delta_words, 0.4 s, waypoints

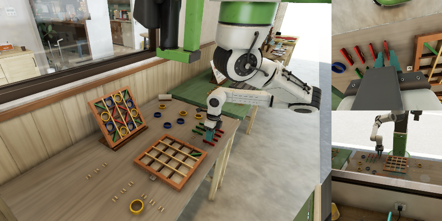R 242 605 752, 0 100 0, -59 0 -81, 20. Base. Camera 650, 1 51 86, 100 -2 0

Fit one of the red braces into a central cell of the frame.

R left 1 down 25 near 1 tipaway 0
